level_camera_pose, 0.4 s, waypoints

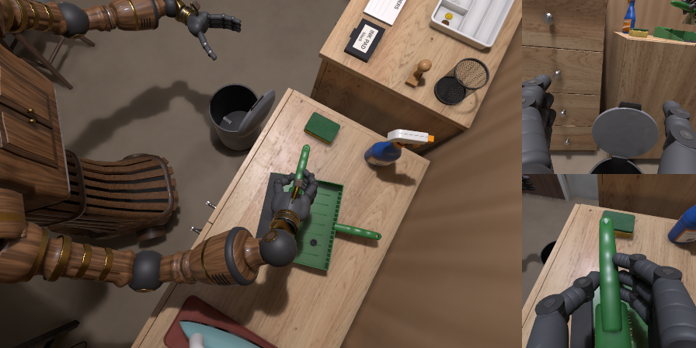R 91 804 147, 26 64 72, 96 -9 -27, 16, tips 0 -17 145, 23 13 146, 0 17 146, -23 13 146. L -136 994 686, 83 7 -55, -55 -1 -84, 126, tips 0 76 145, 23 -74 147, 0 -74 147, -23 -74 147. Camera 1740, -1 98 20, 100 1 0
R523701287526564572596491473016t500500500i500500500m500500500r500500500 L466748422583507445445499416126t500500500i500500500m500500500r500500500

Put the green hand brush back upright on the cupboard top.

R525701267550568553577493436002t500526487i500490496m500477489r500489495
